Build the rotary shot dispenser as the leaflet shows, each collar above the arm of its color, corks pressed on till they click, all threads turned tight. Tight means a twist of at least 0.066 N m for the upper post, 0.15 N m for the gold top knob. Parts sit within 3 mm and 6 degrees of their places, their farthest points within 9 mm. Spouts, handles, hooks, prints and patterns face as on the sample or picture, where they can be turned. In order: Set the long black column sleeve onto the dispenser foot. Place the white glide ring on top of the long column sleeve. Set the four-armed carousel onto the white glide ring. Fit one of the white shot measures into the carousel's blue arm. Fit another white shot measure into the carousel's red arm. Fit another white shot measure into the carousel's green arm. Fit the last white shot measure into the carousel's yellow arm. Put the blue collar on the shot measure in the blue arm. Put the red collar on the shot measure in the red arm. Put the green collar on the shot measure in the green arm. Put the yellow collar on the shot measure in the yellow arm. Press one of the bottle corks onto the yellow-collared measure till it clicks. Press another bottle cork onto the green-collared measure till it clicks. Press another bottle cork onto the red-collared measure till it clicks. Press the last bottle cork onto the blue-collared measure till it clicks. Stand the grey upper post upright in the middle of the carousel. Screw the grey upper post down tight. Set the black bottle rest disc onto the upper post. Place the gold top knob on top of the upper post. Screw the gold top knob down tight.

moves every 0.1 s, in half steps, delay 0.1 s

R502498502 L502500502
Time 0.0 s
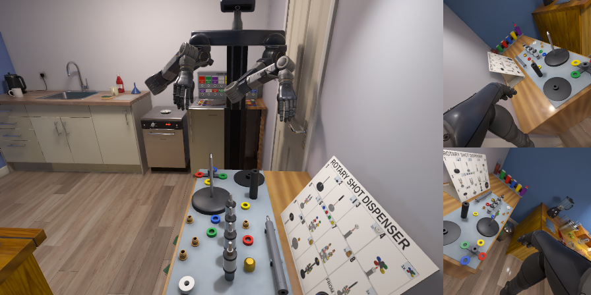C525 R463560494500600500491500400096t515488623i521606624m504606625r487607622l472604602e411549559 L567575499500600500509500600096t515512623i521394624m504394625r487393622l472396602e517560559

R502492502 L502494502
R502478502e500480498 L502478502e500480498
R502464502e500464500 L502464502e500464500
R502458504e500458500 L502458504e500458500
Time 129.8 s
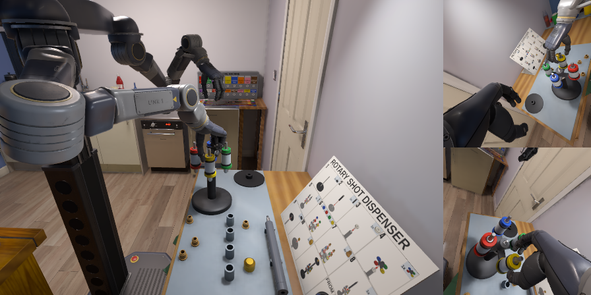C525 R490584415500600500563500578042t515518624i524575625m507576626r490541558l478540553e441526324 L489551487500600500419500559044t515483624i524424625m506424625r490460566l478461559e431551547

Rm500500499r500500503l500500502
R498492500r500500502l500500503
R498478500r500500502
R490466503r500500502l500500503e506476498
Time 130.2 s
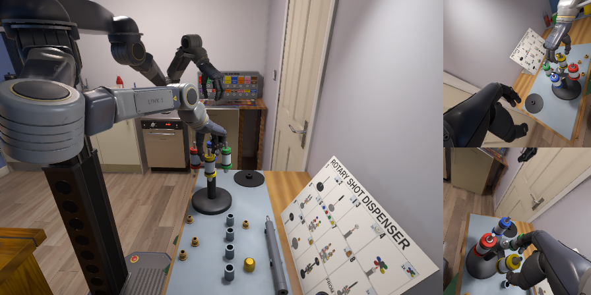C525 R490583415500600500563500578044t515517624i524576625m506576625r490540562l478539557e441526324 L489551487500600500419500559044t515483624i524424625m506424625r490460566l478461559e431551547

R478458507i499500500r500500502
R463462510500502500500r500500502
R446472507r500500502l501500501
R438490496500502500500
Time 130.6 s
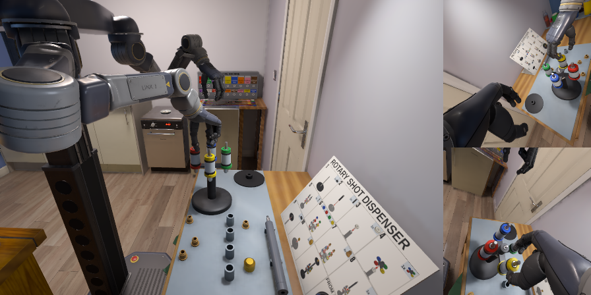C525 R485575416500600500563500577044t515517624i523576625m506576625r490540565l478539559e441521323 L489551487500600500419500559044t515483624i524424625m506424625r490460566l478461559e431551547

R439514481500502500500
R446542471500502500500e441518477
R456566462500504500500e431524480
R470580460
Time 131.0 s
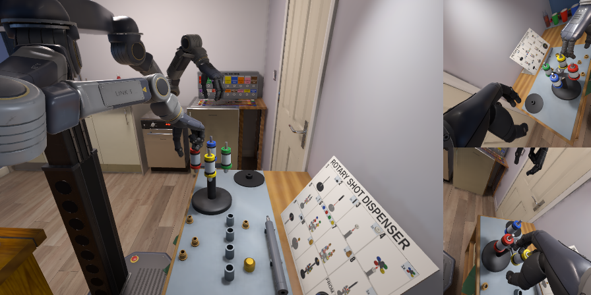C525 R473580412500600500565500576044t515517624i523576625m506576625r490540566l479539560e431524318 L489551487500600500419500559044t515483624i524424625m506424625r490460566l478461559e431551547

R482588465
R492594468500502500500
R499596474
R505596478
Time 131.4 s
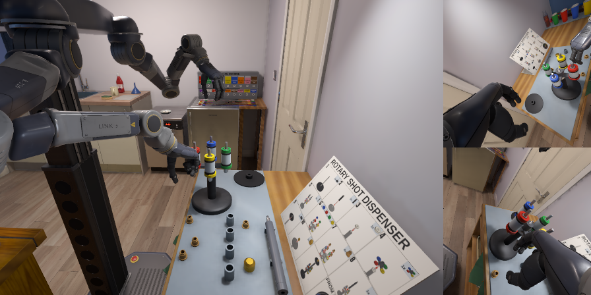C525 R470600404500600500566500575044t515517624i523576625m506576625r490540566l479539560e418531317 L489551487500600500419500559044t515483624i524424625m506424625r490460566l478461559e431551547

R509596481
R509592487500502500500
R508586494
R506570498
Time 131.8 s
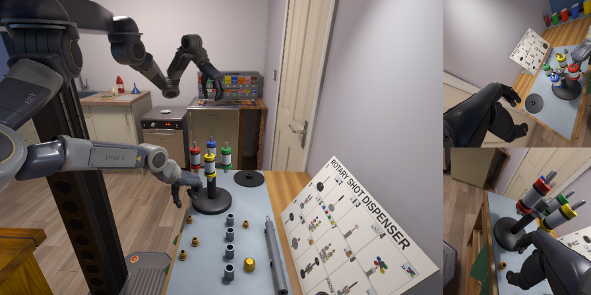C525 R472621401500600500567500574044t515517624i523576625m506576625r490540566l479539560e416539319 L489551487500600500419500558044t515483624i524424625m506424625r490460566l478461559e431551547

R504548500
R502526500
hold
hold
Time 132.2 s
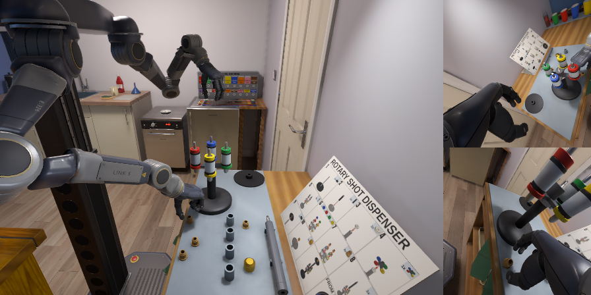C525 R473631400500600500567500574044t515517624i523576625m506576625r490540566l479539560e417545323 L489551487500600500419500559044t515483624i524424625m506424625r490460566l478461559e431551547

hold
hold
R496512500t500504500i500496500m500496500
R496526500i500499500m500499500
R496530500t500510498i500496499m500496499r500500498l500500498
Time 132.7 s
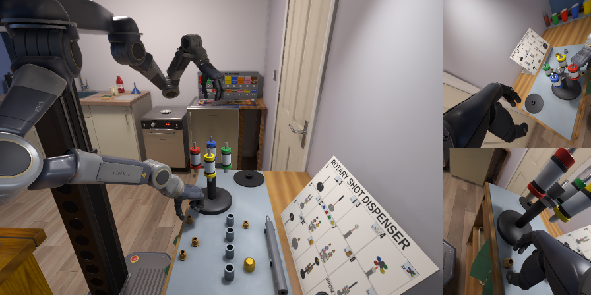C525 R473632400500600500567500574043t515517624i523576625m506576625r490540566l479539560e417545323 L489551487500600500419500559044t515483624i524424625m506424625r490460566l478461559e431551547

R498526500t500502500i500499500m500499500r500500501l500499500
R498514500t500507499i500496500m500496500r500500499l500500499
R498504500t500497501i500499501m500499501r500500501l500500501
Rt500504500i500498500m500498500
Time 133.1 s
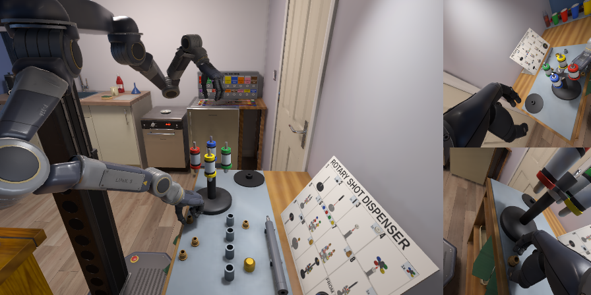C525 R473637401500600500567500574034t515524624i523572625m506573625r490540565l479539559e417548325 L489551487500600500419500559044t515483624i524424625m506424625r490460566l478461559e431551547

Rt500496500i500501500m500501500
Rt500502500i500496500m500496500
Rt500503500i500496500m500496500
Rt500503500
Rt500503500i500495500m500495500
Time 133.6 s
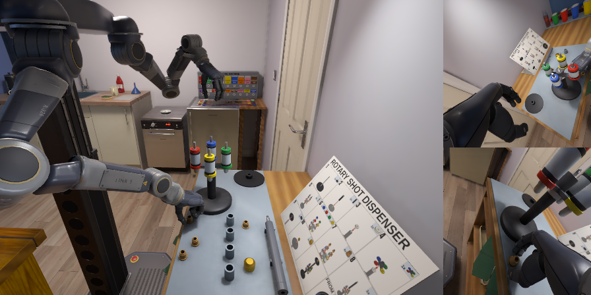C525 R473637400500600500567500574029t515525624i523569625m506569625r490540566l479539559e417548325 L489551487500600500419500559044t515483624i524424625m506424625r490460566l478461559e431551547

Rt500503500i500496500m500496500
Ri500496500m500496500
Rt500503500i500495500m500495500
Rt500503500i500495500
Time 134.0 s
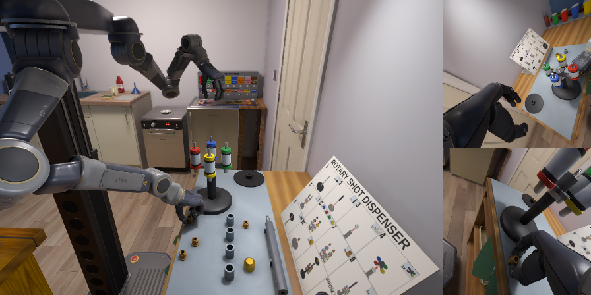C525 R473637400500600500567500574020t515529624i523564625m506564625r490540566l479539559e417548325 L489551487500600500419500559044t515483624i524424625m506424625r490460566l478461559e431551547

Rt500503500i500495500m500495500
Rt500503500i500495500m500495500
Rt500499500i500495500m500499500
Rt500503499i500498499m500499499
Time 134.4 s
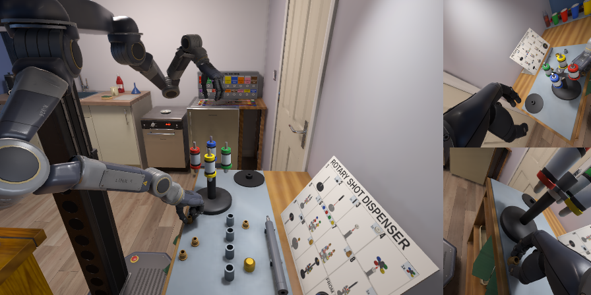C525 R473637401500600500567500574014t515531624i524559626m506560626r490540566l479539559e417548325 L489551487500600500419500559044t515483624i524424625m506424625r490460566l478461559e431551547

Rt501511497i499497498m500496498r500500498l500500498
Rt501517495i499496497m499494497r500500497l501500497
R498496500t501512497i499496499m499495498
R498482500i499494498r500500497l501501497
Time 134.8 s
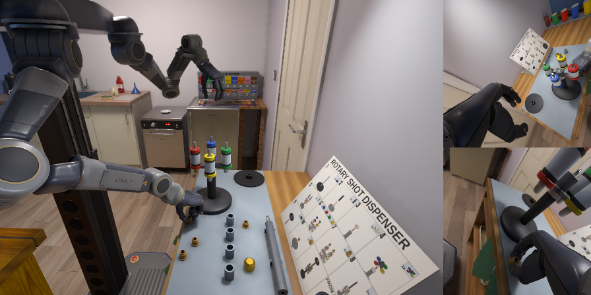C525 R473637400500600500567500574011t515532624i524558625m506559625r490540564l479539558e417548325 L489551487500600500419500559044t515483624i524424625m506424625r490460566l478461559e431551547

R498462498m500494497r500500497
R498436498t501510497l500500498
R498412496t501511497r500500497l500500498
R500398494i499494498l500500498
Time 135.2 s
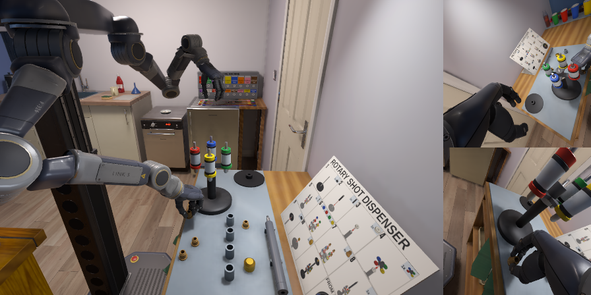C525 R473629400500600500567500574010t515533624i524558625m506559625r490540561l479540555e416544322 L489551487500600500419500559044t515483624i524424625m506424625r490460566l478461559e431551547

R502394496t501513496i499493498m500494498r500501497l500501498
R504394498t502514495i498492497m500493497l500501498
R506394500500502500500t502515495
R510394505r499501499l500501499
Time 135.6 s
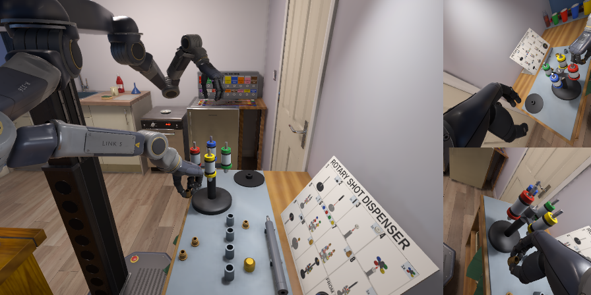C525 R473606399500600500567500574010t515533624i524557625m506559625r490541558l479540552e418530316 L489551487500600500419500559044t515483624i524424625m506424625r490460566l478461559e431551547

R517396511r499501499l500501499
R525400519e546432501
R534406530e559436509
R545420544r500501499
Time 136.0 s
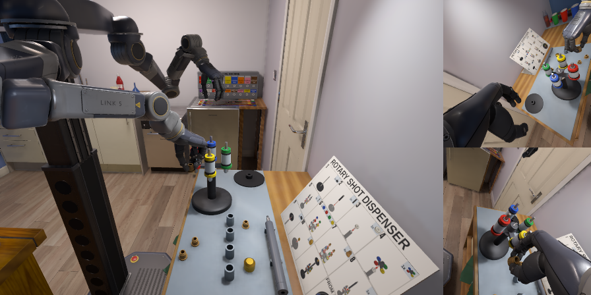C525 R477583401500600500568500574010t515533624i523558625m506559625r490542557l478542551e424515314 L489551487500600500419500559044t515483624i524424625m506424625r490460566l478461559e431551547

R551436551500502500500
R545464550
R534490540
R519508523
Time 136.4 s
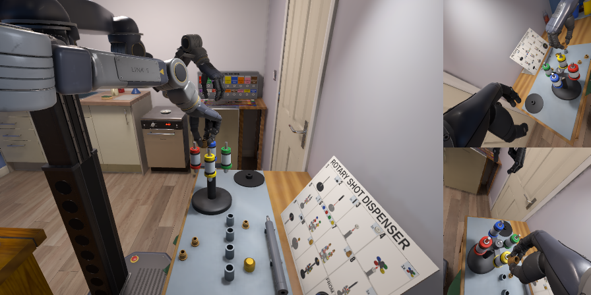C525 R488570412500600500568500573010t515533624i523558625m506559625r490543556l478542551e440508320 L489551487500600500419500559044t515483624i524424625m506424625r490460566l478461559e431551547

R504516506
R498512498
hold
hold
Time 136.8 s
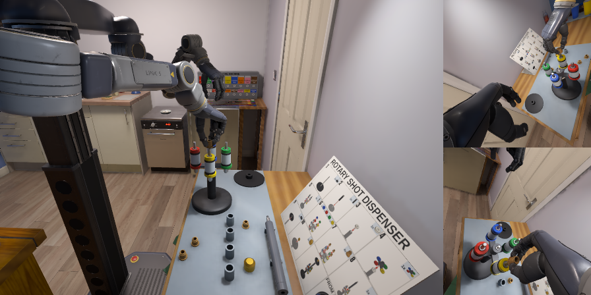C525 R490572415500600500568500573010t515533624i523558625m506559625r490543556l478542551e444511323 L489551487500600500419500559044t515483624i524424625m506424625r490460566l478461559e431551547

hold
R498506500502500498500
R498512500504500496500
R496516500e496512498
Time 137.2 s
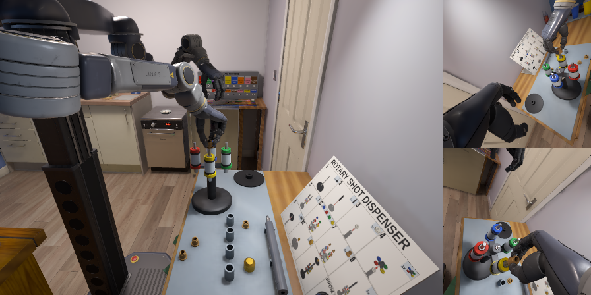C525 R491573415501600500568499573010t515533624i523558625m506559625r490543556l478542551e444511323 L489551487500600500419500559044t515483624i524424625m506424625r490460566l478461559e431551547

R496516500e502506502
R498510500
hold
hold
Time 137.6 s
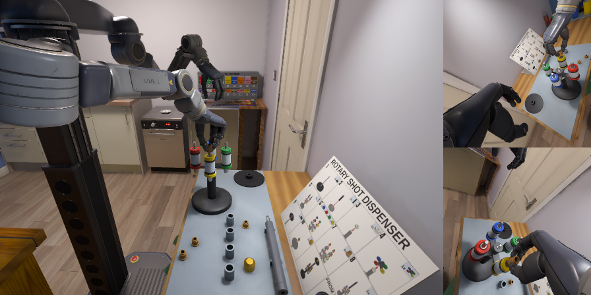C525 R491576415502600502568498573010t515533624i523558625m506559625r490543556l478542551e443513322 L489551487500600500419500559044t515483624i524424625m506424625r490460566l478461559e431551547

hold
R498506500
R498512500
R498516500
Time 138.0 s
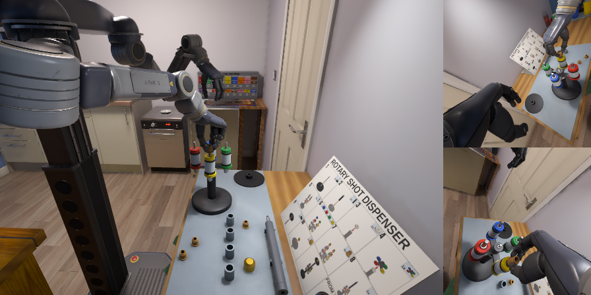C525 R491577415502600502568498573010t515533624i523558625m506559625r490543556l478542551e443514322 L489551487500600500419500559044t515483624i524424625m506424625r490460566l478461559e431551547

R498516500
R496516500
R496516500
R496518498
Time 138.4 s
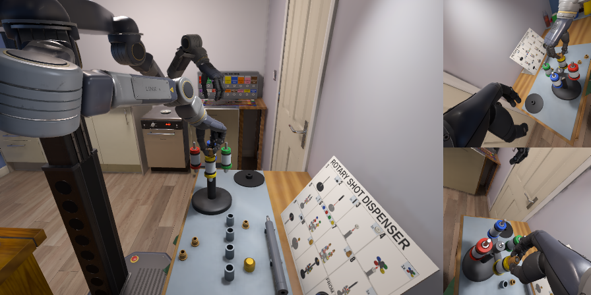C525 R491580415502600502568497573010t515533624i523557625m506558624r490543556l478542551e443516323 L489551487500600500419500559044t515483624i524424625m506424625r490460566l478461559e431551547

R496522498
R496528500
R496532500
hold
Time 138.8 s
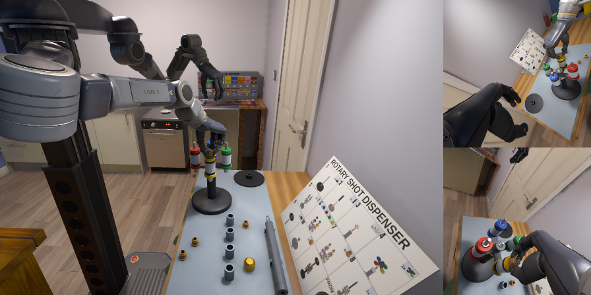C525 R491581415503600502568496573010t515531624i523555624m506556622r490543556l478542551e442518323 L489551487501600500419500559044t515483624i524424625m506424625r490460566l478461559e431551547

hold
R494518500498502502500
R494508500498504502500
R494498500
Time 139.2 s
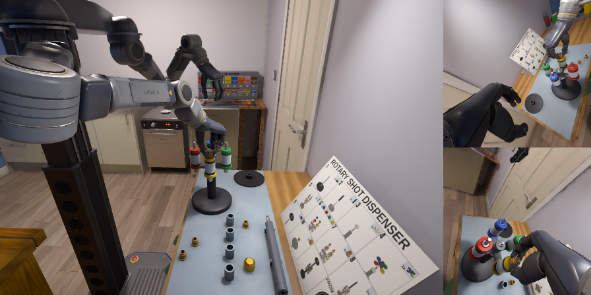C525 R491581415503600502569496572010t515531624i523555624m506557623r490543556l478542551e442518323 L489551487500600500419500559044t515483624i524424625m506424625r490460566l478461559e431551547

R492490500500504502500e502488500
R494490500e502490500
hold
Rt501515495i499492497m500493497
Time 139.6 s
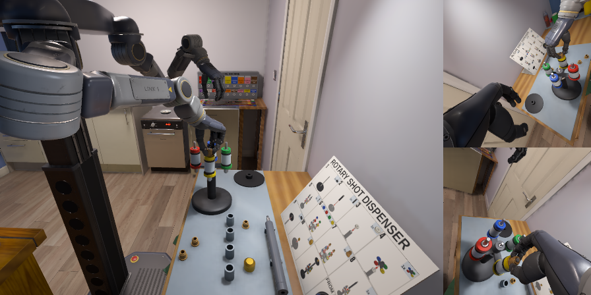C525 R491580415502600502571497571010t515532624i523557625m506558624r490543556l478542551e443517323 L489551487500600500419500559044t515483624i524424625m506424625r490460566l478461559e431551547

hold
hold
hold
hold
R496498500t501508498i499496499m499496499
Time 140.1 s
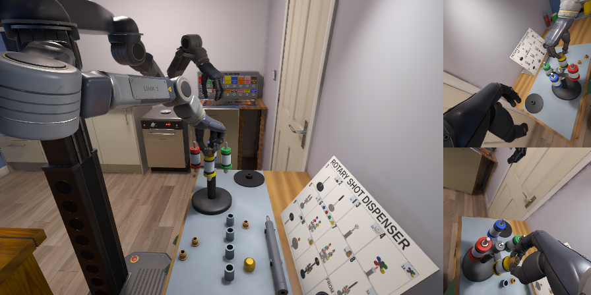C525 R490580415502600502571497571010t515532624i524556625m507558624r490543556l478542551e442517323 L489551487500600500419500559044t515483624i524424625m506424625r490460566l478461559e431551547

Rt500499500i499500500m500499500
Rt500498500i500501500m500502500
Rt500497500i500503500m501503500
Rt500497500i501504500m500504500
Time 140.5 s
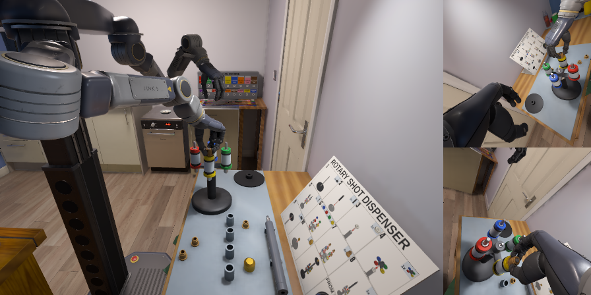C525 R490579415502600502571497571013t515530624i524557625m506558624r490543556l478542551e442517323 L489551487500600500419500559044t515483624i524424625m506424625r490460566l478461559e431551547

Rt500493500i500511500m500509500r500499502l500499501
Rt500493500i500512500m500511500r500497503l501497503
Rm500509501r500498506l501498505
Rr500499504
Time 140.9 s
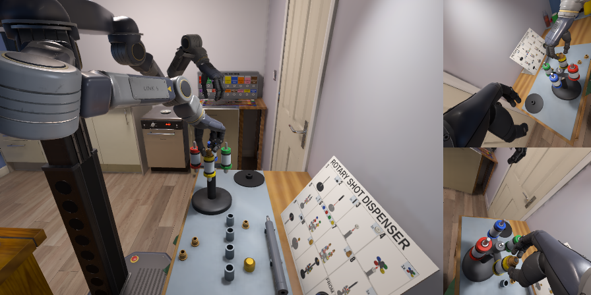C525 R490579415502600502571497571028t515524624i524567625m507567624r490541557l478540552e442517323 L489551487500600500419500559044t515483624i524424625m506424625r490460566l478461559e431551547

Rr500500503l500500502
R498492500r500500502l500500502
R498478498i500501500r500500502
R500474496r500500502
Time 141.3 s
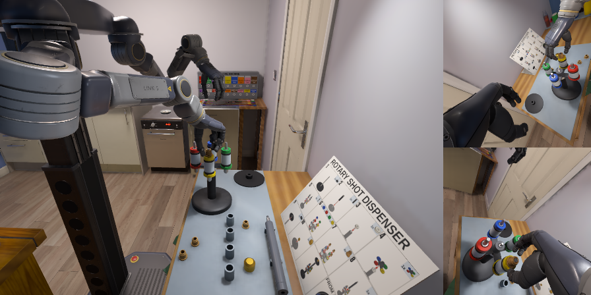C525 R490579415502600502571497571035t515521624i524571625m507571625r490540562l478539556e442517323 L489551487500600500419500559044t515483624i524424625m506424625r490460566l478461559e431551547

R506484494r500500502l500500502
R517506487500502500500r500500502
R533532478r500500502
R542554472498502502500l501500501
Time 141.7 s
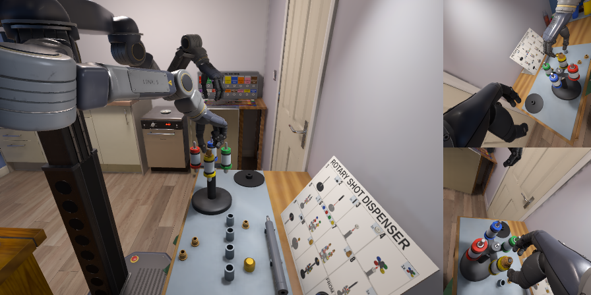C525 R492576413502600502571497570036t515521624i524572625m507571625r490540565l478539558e442515322 L489551487500600500419500559044t515483624i524424625m506424625r490460566l478461559e431551547

R548568467498504500500e506524508
R550578465500504500500
R550580465500504500500
R548580467500504500500
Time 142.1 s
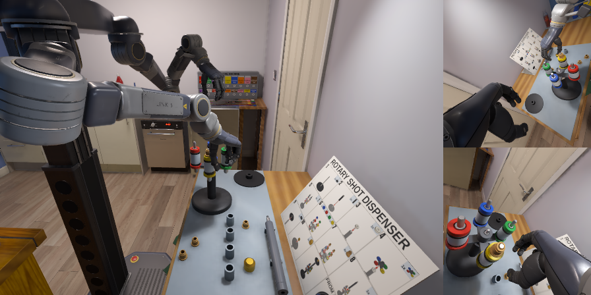C525 R503591406501600501573499569036t515521624i524572625m507571625r490540566l479539559e443520324 L489551487500600500419500558044t515483624i524424625m506424625r490460566l478461559e431551547

R546582469498504500500
R544584469e519536525
R540586472500502500500e520538529
R535584478500502500500e516546531
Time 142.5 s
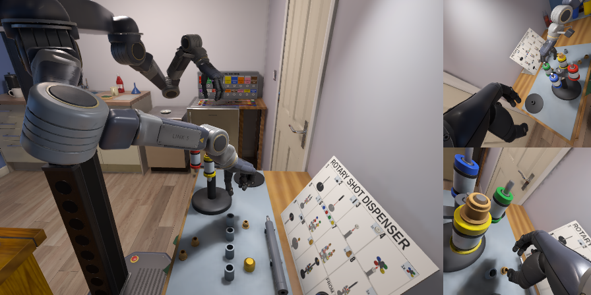C525 R514609399500600500574500567036t515521624i524572625m507571625r490540566l479539559e446529328 L489551487500600500419500558044t515483624i524424625m506424625r490460566l478461559e431551547

R525582483e508552532
R513568489500502498500e504546528
R506548494
R500526498
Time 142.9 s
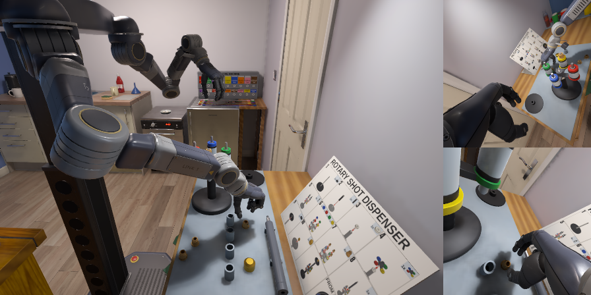C525 R520627395500600500575500566036t515521624i524572625m507571625r490540566l479539559e448539334 L489551487500600500419500559044t515483624i524424625m506424625r490460566l478461559e431551547

R498508500
hold
hold
hold
hold
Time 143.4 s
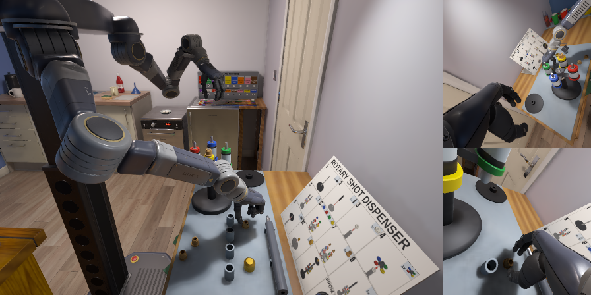C525 R521631395500600500575500566036t515521624i524572625m507571625r490540566l479539559e448541336 L489551487500600500419500559044t515483624i524424625m506424625r490460566l478461559e431551547

R498512500
R498526498
R496530500
R498526500
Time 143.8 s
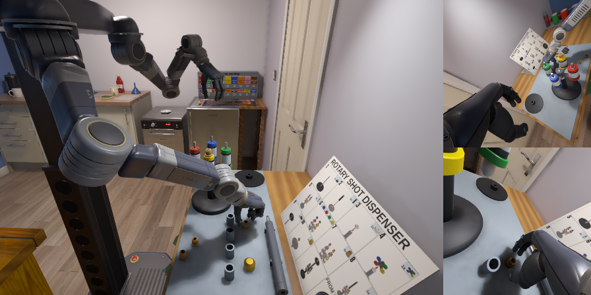C525 R521634395500600500575500566036t515521624i524572625m507571625r490540566l479539559e447544337 L489551487500600500419500559044t515483624i524424625m506424625r490460566l478461559e431551547

R498514500
hold
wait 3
Rt500504500i500496500m500495500
hold
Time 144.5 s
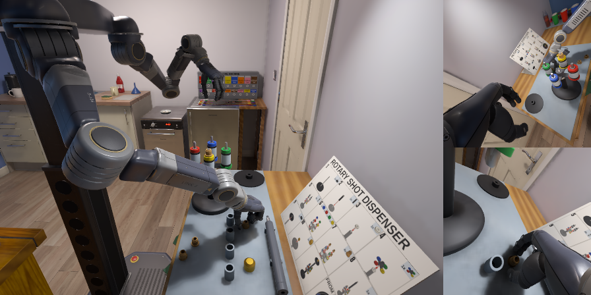C525 R521637395500600500575500566035t515521624i524572625m507571625r490540566l479539559e447547339 L489551487500600500419500559044t515483624i524424625m506424625r490460566l478461559e431551547

Rt500504500m500495500
Rt500504500i500496500m500495500
Rm500495500
Rt500503500i500496500m500495500
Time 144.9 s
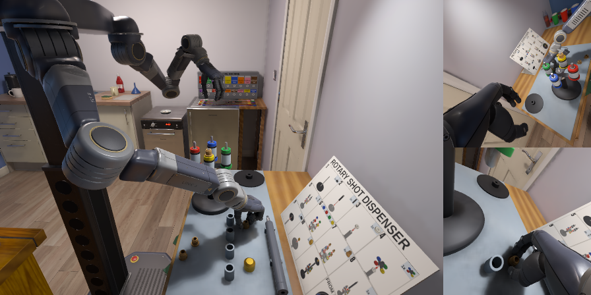C525 R521637395500600500575500566025t515526624i524567625m507565625r490540566l479539559e447546339 L489551487500600500419500559044t515483624i524424625m506424625r490460566l478461559e431551547

Rt500503500i500496500m500495500
Rt500504500i500496500m500495500
Rt500504500i500496500m500495500
Rt500504500i500496500m500494500
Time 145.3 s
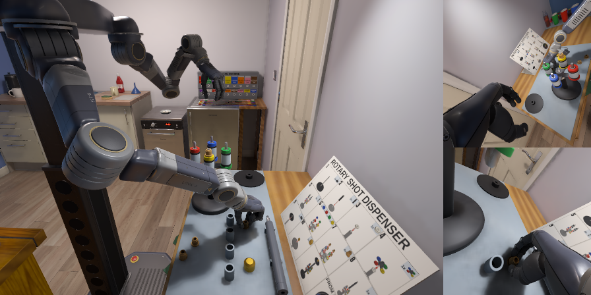C525 R521637395500600500575500566016t515530624i524562625m507559626r490540566l479539559e447546339 L489551487500600500419500559044t515483624i524424625m506424625r490460566l478461559e431551547

Rt500499500i500496500m500500499
Ri500496500
Ri500495500
Rt500506499i499500500m499497499
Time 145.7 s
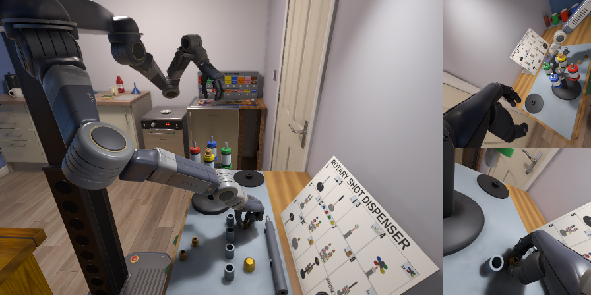C525 R521637395500600500575500566015t515529625i524558625m507558625r490540566l479539559e447546339 L489551487500600500419500559044t515483624i524424625m506424625r490460566l478461559e431551547

Rt501513497i499498499m499494499r500500498l500500499
Rt501515496i498497498m499493498r500500497l500500497
R498490500t501511497m500495498l501500497
R498474500t500511497i499494498m500494497r500500497
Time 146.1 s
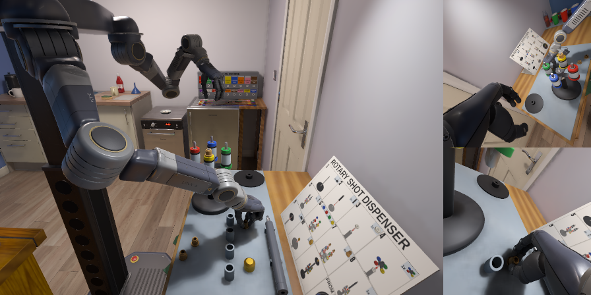C525 R521637395500600500575500566011t516532624i524559625m506557625r490540564l479539557e447546339 L489551487500600500419500559044t515483624i524424625m506424625r490460566l478461559e431551547

R496448502r500500497l501501498e513458479
R494420508l500500498
R491402515t500512497r500500497l500500498
R487394523500502502500t500514496i499493498m500493497l500500498
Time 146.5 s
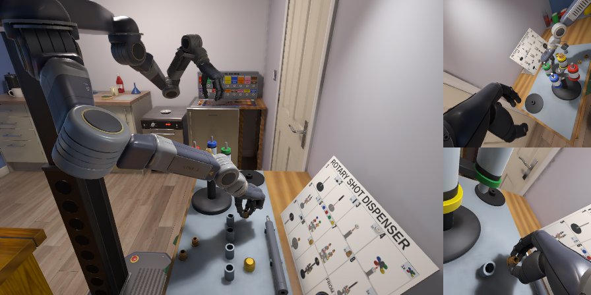C525 R520624396501600500575499566011t516532624i524559625m506556625r490540561l479540555e449538334 L489551487500600500419500559044t515483624i524424625m506424625r490460566l478461559e431551547

R486394529t500515495i498492497m500492497r500501497l500501498e511434481
R482396535t500516495l500501498
R480398539500502500500m499492496
R476402543r500501498l500501499
